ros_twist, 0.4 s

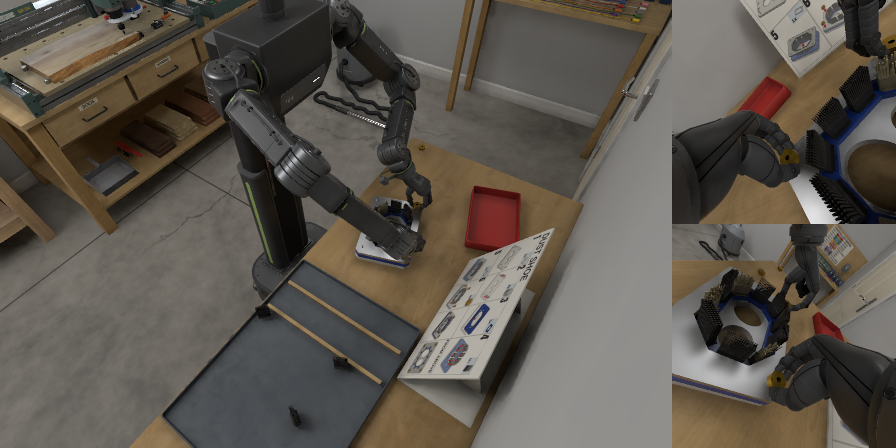R 547 -107 905, 0 0 -100, -2 100 0, 16, tips 13 25 104, 20 55 105, 6 52 105, -9 36 47, -18 35 42. L 482 75 905, 1 1 -100, -99 -17 -1, 17, tips 14 -24 104, 20 -52 105, 6 -54 105, -9 -36 47, -18 -35 43. Base. Camera 823 -736 1873, -41 48 -78, 80 59 -5

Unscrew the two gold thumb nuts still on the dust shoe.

right_twist: {linear: {x: 0.000, y: 0.002, z: 0.018}, angular: {x: 0.00, y: 0.00, z: -0.14}}
right_gripper: {position: 0.021}
right_thumb: {thumb_x: -0.003, thumb_y: -0.038, thumb_z: 0.010}
right_index: {index_x: 0.002, index_y: 0.034, index_z: 0.009}
right_middle: {middle_x: 0.000, middle_y: 0.026, middle_z: 0.008}
right_ring: {ring_x: 0.000, ring_y: 0.000, ring_z: 0.000}
right_little: {little_x: 0.000, little_y: 0.000, little_z: 0.000}
left_twist: {linear: {x: 0.000, y: 0.000, z: 0.016}, angular: {x: 0.00, y: 0.00, z: -0.15}}
left_gripper: {position: 0.022}
left_thumb: {thumb_x: 0.000, thumb_y: 0.047, thumb_z: 0.013}
left_index: {index_x: 0.003, index_y: -0.030, index_z: 0.008}
left_middle: {middle_x: 0.001, middle_y: -0.030, middle_z: 0.010}
left_ring: {ring_x: 0.000, ring_y: 0.000, ring_z: 0.000}
left_little: {little_x: 0.000, little_y: 0.000, little_z: 0.000}
cmd_vel: {linear: {x: 0.000, y: 0.000}, angular: {z: 0.000}}
